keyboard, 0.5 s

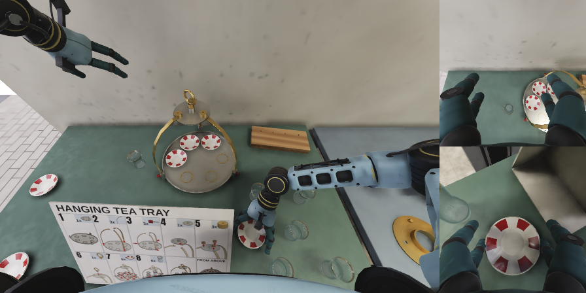R 104 609 100, -28 82 -50, -87 0 49, 108, tips 19 -62 131, 19 62 131, -19 53 133, -19 -53 133. L -329 225 452, 0 76 65, 100 0 0, 108, tips 18 62 131, 19 -62 131, -19 -58 131, -19 58 131. Base. Head 0 52. Camera 635, 0 79 61, 100 0 0

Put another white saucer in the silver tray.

R> a1 r35 s1
